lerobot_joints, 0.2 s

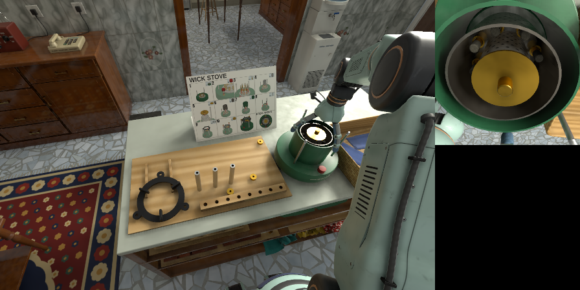R joints 32 34 83 5 57 76, 475 -296 989, 0 0 -100, -34 -94 0, 142, tips 0 -93 140, 79 45 142, -80 46 141. Torso joints 287. Base. Head -12 50. Camera 47 194 1534, 63 -13 -77, -21 -98 0
{"j1.pos": 31.7, "j2.pos": 33.7, "j3.pos": 83.5, "j4.pos": 4.7, "j5.pos": 56.9, "j6.pos": 75.7, "grip.pos": 100, "thumb_x.pos": 0.0, "thumb_y.pos": -93.3, "thumb_z.pos": 139.5, "index_x.pos": 78.6, "index_y.pos": 45.3, "index_z.pos": 141.6, "middle_x.pos": -80.1, "middle_y.pos": 45.8, "middle_z.pos": 140.5, "t1.pos": 287.4, "forward.pos": 0.0, "left.pos": 0.0, "turn_left.pos": 0.0, "pan.pos": -12.1, "tilt.pos": 49.9}

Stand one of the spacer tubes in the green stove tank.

{"j1.pos": 31.7, "j2.pos": 33.7, "j3.pos": 83.5, "j4.pos": 4.8, "j5.pos": 56.9, "j6.pos": 75.7, "grip.pos": 100, "thumb_x.pos": 0.0, "thumb_y.pos": -92.1, "thumb_z.pos": 140.5, "index_x.pos": 79.8, "index_y.pos": 45.8, "index_z.pos": 140.2, "middle_x.pos": -79.9, "middle_y.pos": 46.4, "middle_z.pos": 140.4, "t1.pos": 287.4, "forward.pos": 0.0, "left.pos": 0.0, "turn_left.pos": 0.0, "pan.pos": -12.1, "tilt.pos": 49.9}
